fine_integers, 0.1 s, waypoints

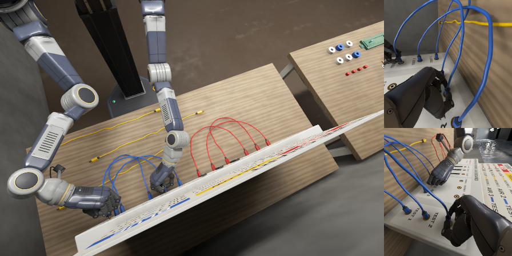R 741 -180 221, 76 1 -65, -1 100 0, 3, tips 18 34 106, 18 59 108, 6 46 62, -10 44 56, -22 42 51. L 744 -1 71, 76 0 -65, 0 100 0, 2, tips 17 -35 106, 19 -59 108, 7 -45 62, -10 -43 56, -22 -42 51. Base. Camera 742 43 868, -24 20 -95, 39 92 9
74063,-18007,22064,-172,22720,76,298,1826,3416,10610,1829,5876,10791,611,4552,6240,-1006,4351,5606,-2246,4220,5078,74406,-117,7082,-10,22723,51,237,1744,-3486,10639,1876,-5902,10842,662,-4543,6204,-998,-4349,5568,-2181,-4178,5086,0,0,0

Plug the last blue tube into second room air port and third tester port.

74767,-18165,22021,0,22727,59,41,2126,5967,8960,2433,3426,8792,613,4550,6249,-1068,4340,5544,-2215,4218,5086,74792,-91,7187,-152,22680,97,0,1794,-5998,8848,2470,-3110,8495,665,-4472,6174,-1055,-4334,5530,-2136,-4173,5094,20,6,-1
